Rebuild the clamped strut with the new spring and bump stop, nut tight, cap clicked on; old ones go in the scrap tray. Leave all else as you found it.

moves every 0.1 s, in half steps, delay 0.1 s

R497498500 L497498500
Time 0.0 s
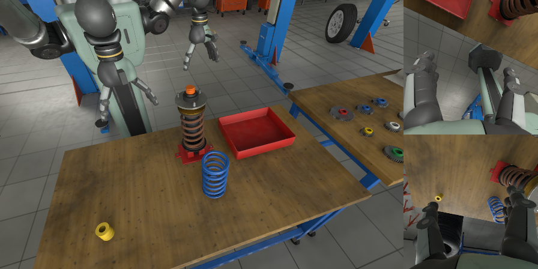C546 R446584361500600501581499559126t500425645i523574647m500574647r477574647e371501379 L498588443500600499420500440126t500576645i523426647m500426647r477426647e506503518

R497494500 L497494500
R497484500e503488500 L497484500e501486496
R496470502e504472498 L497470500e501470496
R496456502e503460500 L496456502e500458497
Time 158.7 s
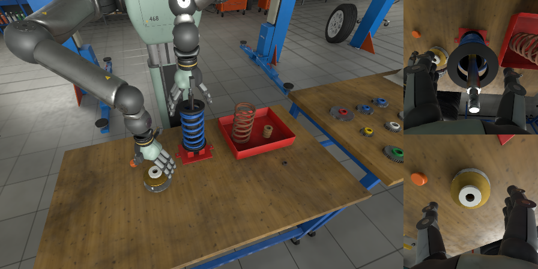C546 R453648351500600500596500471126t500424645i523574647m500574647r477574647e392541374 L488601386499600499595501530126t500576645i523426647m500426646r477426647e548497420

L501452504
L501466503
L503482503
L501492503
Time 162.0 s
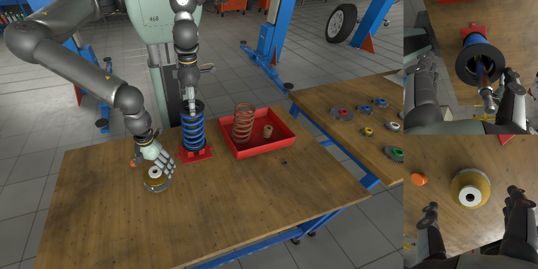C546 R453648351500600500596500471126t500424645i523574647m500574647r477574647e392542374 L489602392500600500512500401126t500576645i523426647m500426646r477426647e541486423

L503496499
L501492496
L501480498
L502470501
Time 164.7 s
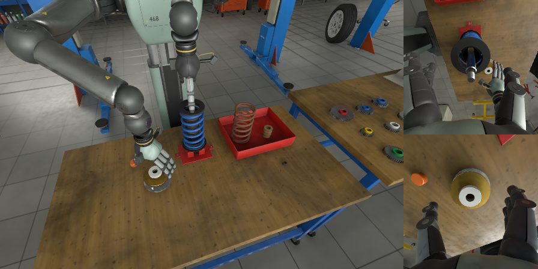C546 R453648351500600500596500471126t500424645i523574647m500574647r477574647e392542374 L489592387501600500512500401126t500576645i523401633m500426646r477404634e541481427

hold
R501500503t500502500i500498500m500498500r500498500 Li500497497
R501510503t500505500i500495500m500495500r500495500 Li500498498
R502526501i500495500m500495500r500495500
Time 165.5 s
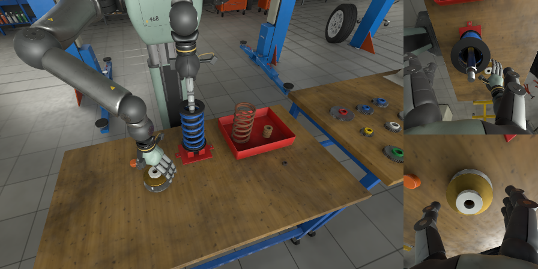C546 R453658351500600501596500471118t500433646i523569648m500569648r477569648e395548374 L489592387501600500512500401126t500575645i523402633m500426646r477398629e541481427

R501514503t500517503i500492502m500492502r500492502 Li500496496
Rt500498499i500501499m500501499r500501499
Rt500500499i500501499m500501499r500501499
Rt500509500i500496500m500496500r500496500
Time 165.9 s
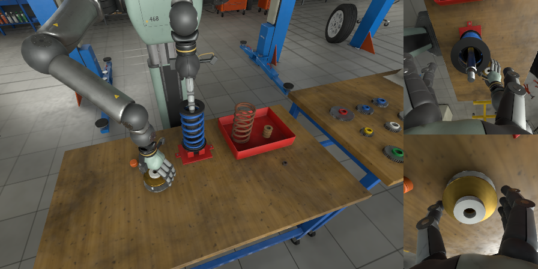C546 R453662351500600500596500471108t500439648i523564649m500564649r477564649e396550375 L489592387501600500512500401126t500575645i523399630m500426646r477398629e541481427

Rt500496498i500501499m500501499r500501499 L501496503t500498500m500503500
Rt500498498i500499499m500499499r500499499 L501484503t500494500m500506500
Rt500494498i500497499m500497499r500497499 L501466503t500491500m500509500e499480515
Rt500496499i500492499m500492499r500492499 L501440503500498500500t500490500m500509500e501468526
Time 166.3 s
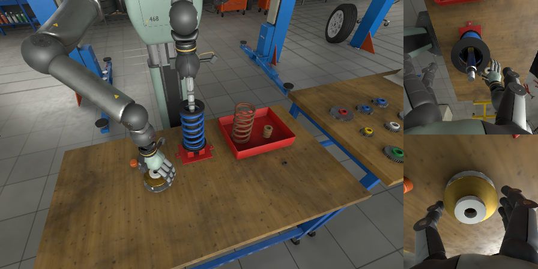C546 R453662350500600500596500471111t500437646i523565647m500565647r477565647e396550375 L489591387501600500512500401126t500573645i523398629m500429647r477398629e541480427

Ri500490499m500490499r500490499 L506424502500494500500t500490500m500510500e506464532
Ri500490500m500490500r500490500 L524440498499486502500t500492500m500510500e518476528
Ri500490500m500501500r500490500 L549476494500476500500t500493500m500511500
R501500503i500489500m500502500r500489500 L581518489500462500500t500494499m500511500
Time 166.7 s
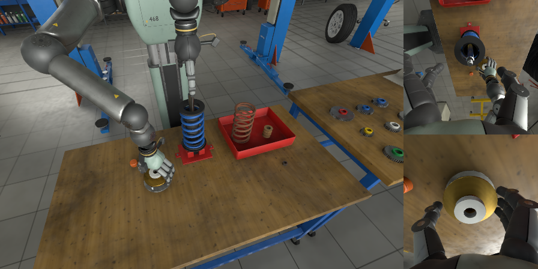C546 R453661351500600500596500471105t500433645i523552646m500555646r477553647e396550375 L492577386500600499520499402100t500560645i523398629m500443647r477398629e545473434

Rt500504500i500499500m500498500r500501500 L600548483500448500500t500494500m500511500
Rt500511501i500498500m500493500r500500501 L610564482500438500500t500493499m500511495
Rt500519502i500496501m500489501r500497501 L612568483500430500500t500492500m500512491
Rt500523502i500491500m500489501r500492500 L612568483500424500500t500491500m500511487e571568498
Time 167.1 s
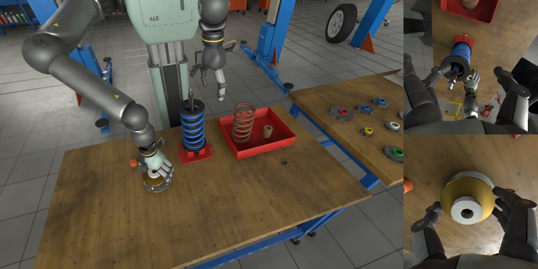C546 R453662351500600500596500471102t500435645i523549646m500554646r477550647e396550375 L511586383500600500552500414081t500555645i523398629m500456646r477398629e556480434

Ri500489500m500489501 L610568482498420499500t500491497m500504493e570580500
Rt500524500i500484499m500483500r500488499 L612570483499416497500t500491493m500503493e571590504
L615572482501412498500t500491491m500503496
R499488502 L613570481500412500500t500492489
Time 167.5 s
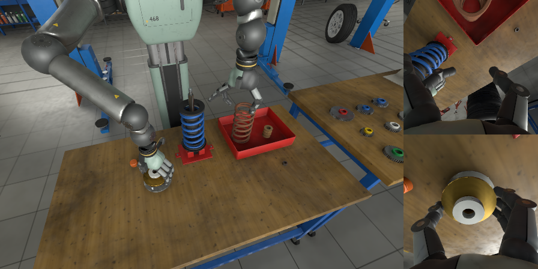C546 R453662351500600500596500471097t500438645i523549647m500553647r477548647e396550375 L538603378500600500594500466058t500542641i523398629m500467633r477398629e575501436

R499474502i500486500 L610568482498414499500t500496494e538574507
R499450502500498500500 L610570482499414497500t500498495e532580505
R501428504500494500500 L606572483499416497500t500498497
R501400504500492500500 L603578484499418497500t500497497
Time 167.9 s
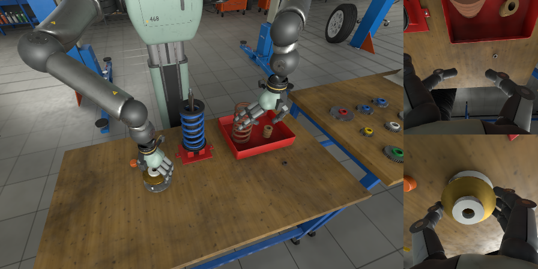C546 R453655351500600500596500472097t500438645i523548647m500553647r477547647e393545374 L563619373500600501595500531050t500536632i523398629m500469631r477398629e582517437

R504380506500488500500e487434493 L597586484498422499500t500498501i500501501m500505498r500501501
R507366509500484500500 L586596484498426499500t500501501i500499500m500500499r500499500
R514362515500482500500e507390498 L573602486498432499500t500500499m500499500
R519362519500480500500e524364504 L553604489499444497500
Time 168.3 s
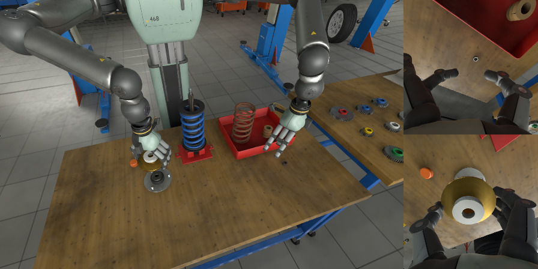C546 R454633352501600500598499480097t500438645i523548647m500553647r477547647e389534373 L582636370499600501567500574045t500534631i523398629m500471630r477398629e582529436

R523362525501478503500e528374512 L534600493497456497500
R530366534501478503500e527388520 L512578496496472499500
R536370541500478500500e535390527 L499544497496486499500
R544378550500478500500e538400531 L496518501
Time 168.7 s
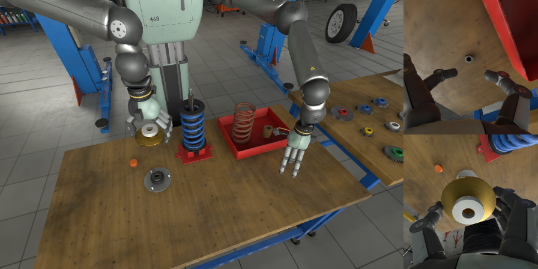C546 R460605357500600500600500496097t500438645i523548647m500553647r477547647e393507376 L591657368500600501537499593047t500533629i523397629m500469630r477397629e576546431

R554382558502478501500e547406536
R564396565502478501500e556418539 L497496501
R570408572500480500500e559434536 L497498501500500500500
R573424575500482500500e561452530
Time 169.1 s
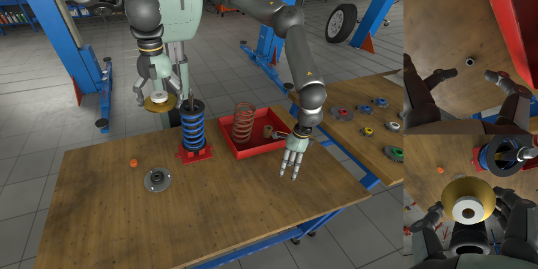C546 R471581369500600500599500513097t500438645i523548647m500553647r477547647e401486384 L590660368500600500536500593047t500533629i523397629m500469630r477397629e575548431

R568444571502484501500e561468524
R557472561502488501500e555486513
R544500548501490498500e547500504
R527532531501492498500e534516493
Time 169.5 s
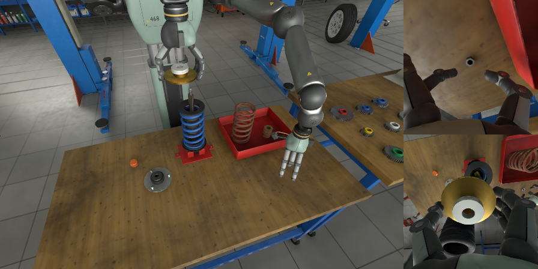C546 R487569385500600500597500525097t500438645i523548647m500553647r477547647e415478389 L591660368500600500535500594047t500533629i523397629m500469630r477397629e574548430

R514552520500494500500e529528485
R504546508500496500500e518526485
R499528504e510518491
R497510503e504510495
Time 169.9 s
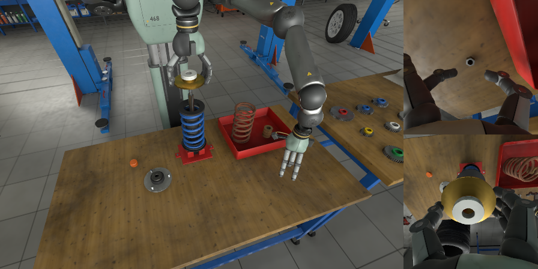C546 R491579388500600500596500529097t500438645i523548647m500553647r477547647e420483387 L590660368500600500535500594047t500533629i523397629m500469630r477397629e574548430

R497500503e501504498
hold
hold
hold
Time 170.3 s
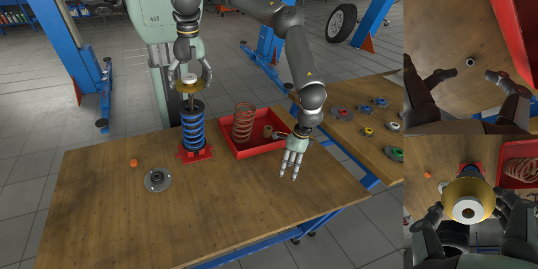C546 R491580388500600500596500529097t500438645i523548647m500553647r477547647e420484387 L590660368500600500535500594047t500533629i523397629m500469630r477397629e574548430

hold
R495496502 L495496502
R493494502
L495494502
hold
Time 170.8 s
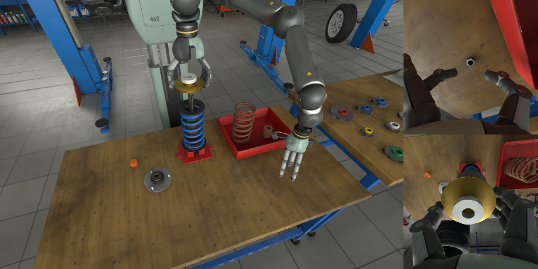C546 R490580388500600500596500529097t500438645i523548647m500553647r477547647e419484387 L590660368500600500535500594047t500533629i523397629m500469630r477397629e574548430

hold
hold
R501502504
R502508505
R503516503
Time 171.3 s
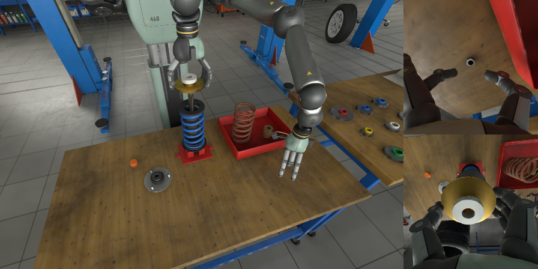C546 R491581388500600500596500529097t500438645i523548647m500553647r477547647e420484386 L590660368500600500535500594047t500533629i523397629m500469630r477397629e574548430

R499522502
R497528501
R495530502
R497526503
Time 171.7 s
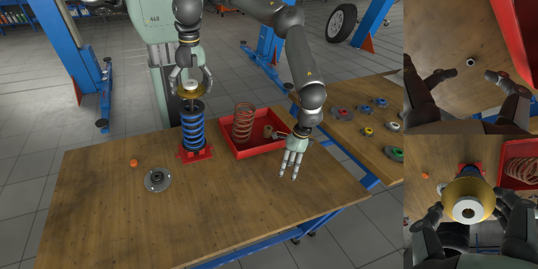C546 R491588388500600500596500529097t500438645i523548647m500553647r477547647e422488384 L590660368500600500535500594047t500533629i523397629m500469630r477397629e574548430

R497520501
R497510501
hold
hold
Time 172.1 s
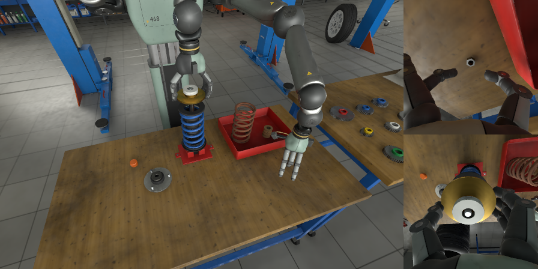C546 R491591388500600500596500529097t500438645i523548647m500553647r477547647e422490383 L590660368500600500535500594047t500533629i523397629m500469630r477397629e574548430

R497508503
R497522503
R497538503500498500500e513520492
R497544501t500525502i500486499m500485500e513524492
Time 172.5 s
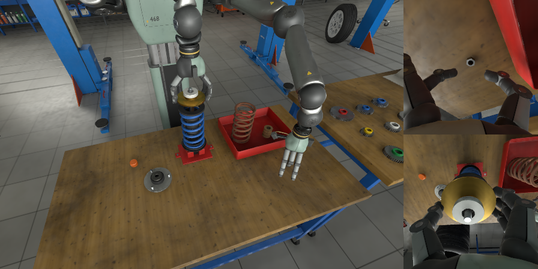C546 R491597388500600500595500530097t500438645i523548647m500553647r477547647e424493382 L590660368500600500535500594047t500533629i523397629m500469630r477397629e574548430

R497536501e511520493
R497524501
R497508501
R497500503
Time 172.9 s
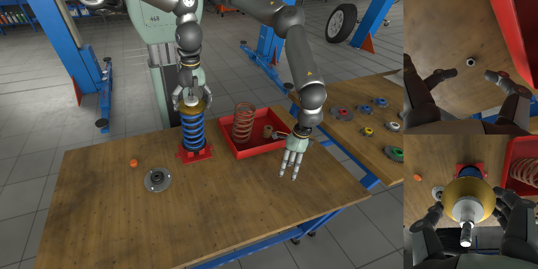C546 R491603388500600500595500530097t500438645i523548647m500553647r477547647e425496381 L590660368500600500535500594047t500533629i523397629m500469630r477397629e574548430

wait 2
R497498501t500523502i500493500m500486500r500495500
Rt500517502i500498501m500491501r500499501
Rt500505504i500519500m500502503r500517501
Rt500495503i500542491m500514502r500534495
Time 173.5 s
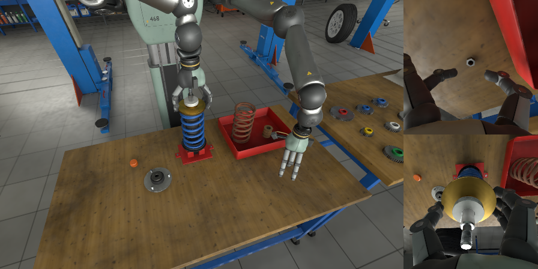C546 R491603388500600501595500530098t500438645i523550647m500554647r477549647e425496381 L590660368500600500535500594047t500533629i523397629m500469630r477397629e574548430

Rt500489501i500543487m500517500r500543487
Rt500488498i500529487r500536483
Ri500513491m500508498r500520488
Ri500510492r500512491
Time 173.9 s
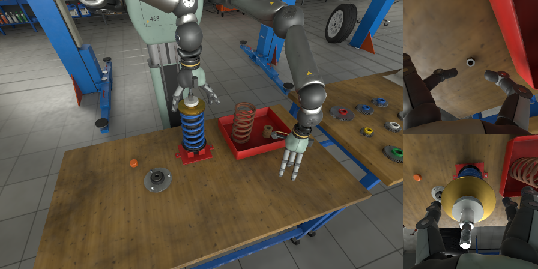C546 R491603388500600500595500530125t500429646i523595635m500571648r477595635e425496381 L590660368500600500535500594047t500533629i523397629m500469630r477397629e574548430

R495500502t500496499r500506496
R495496502t500501500m500499500
R497484501t500506500m500495500
R499464502t500509500m500492500
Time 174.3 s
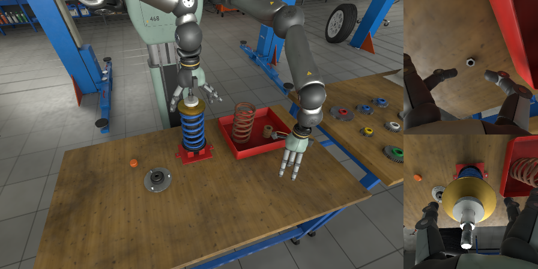C546 R491602388500600500595500530126t500426645i523603629m500572647r477602630e425496381 L590660368500600500535500594047t500533629i523397629m500469630r477397629e574548430

R499432502t500510499m500490499
R497404501t500509499m500490499
R495390502500502500500t500508500m500490500e477440528
R491392497500504500500t500506500m500495500e477442530
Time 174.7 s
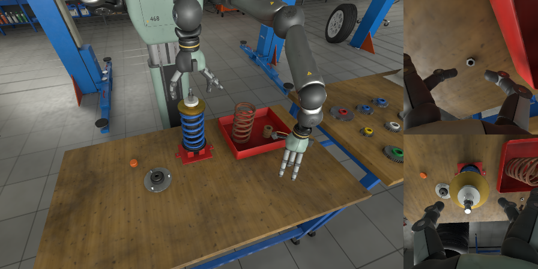C546 R491587388500600500595500530104t500438645i523603629m500559646r477601631e422489384 L590660368500600500535500594047t500533629i523397629m500469630r477397629e574548430

R477422481500506500500t500506500m500495500e468462518
R458458462500508500500t500506500m500495500e458486504
R435498438502514501500t500500501i500499501m500491501r500501499e446506491
R418526422500518500500t500497500i500499500m500499500r500502498
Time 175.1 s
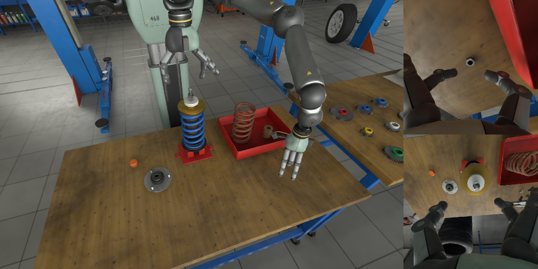C546 R485573382500600500597500525091t500444645i523603629m500553647r477601631e414480388 L590660368500600500535500594047t500533629i523397629m500469630r477397629e574548430

R414550420500520500500t500500499i500499500m500500499
R417566423500520500500t500503499i500501499m500500499
R426582433500522500500t500509500i500499501m500487500r500501499
R434596440497524501500t500503500i500501500m500501501r500503497e471556475
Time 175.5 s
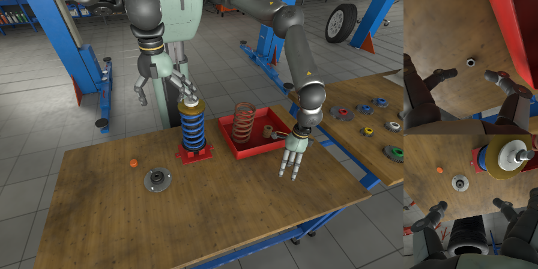C546 R468585365501600501599499510088t500445645i523602629m500550646r477600631e400487383 L590660368500600500535500594047t500533629i523397629m500469630r477397629e574548430

R447606451497524501500e483560475
R457612459498524499500m500506500e490568473
R465622468500524500500e499576472
R473624475498522499500e507578475
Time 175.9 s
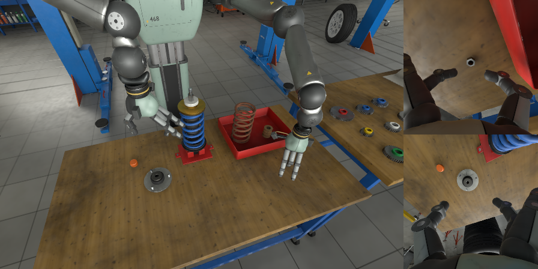C546 R456612354500600501599500489087t500447645i523603629m500551647r477600631e395504376 L590660368500600500535500594047t500533629i523397629m500469630r477397629e574548430

R481626482498520499500
R487626489498520499500e511602481
R491620495498516499500
R492606497498512499500
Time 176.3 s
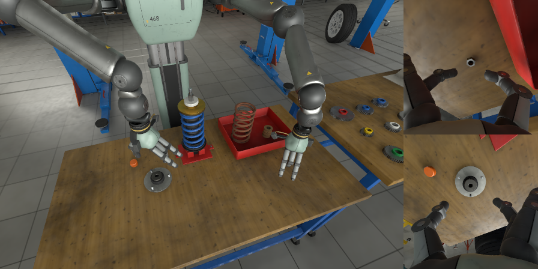C546 R453640350500600501597501475087t500447645i523603629m500551647r477600631e397524372 L590660368500600500535500594047t500533629i523397629m500469630r477397629e574548431

R498574499498508499500
R499546504
R501518503
R499504502
